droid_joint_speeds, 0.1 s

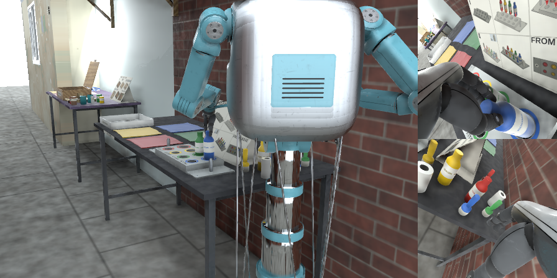R joints -34 35 -11 136 5 -57 26, 251 -241 178, 0 0 -100, 98 18 0, 96, tips 15 -12 123, 21 106 124, 4 106 125. L joints 22 19 -25 85 5 -65 36, 524 240 162, 0 0 -100, -98 -18 0, 19, tips 16 -29 124, 22 -62 125, 4 -64 125. Torso joints 513. Base. Camera -1239 293 532, 97 -3 -22, -3 -100 0

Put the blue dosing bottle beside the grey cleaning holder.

[0.00, 0.00, 0.00, 0.00, 0.00, 0.00, 0.00, 0.00, 0.000, 0.000, 0.000, 0.000, 0.000, 0.000, 0.000, 0.000, 0.000, 0.01, -0.03, -0.01, -0.10, -0.02, 0.09, 0.00, 0.95, 0.000, 0.000, 0.000, 0.000, 0.000, 0.000, 0.000, 0.000, 0.000, 0.000, 0.000, 0.000, 0.00]
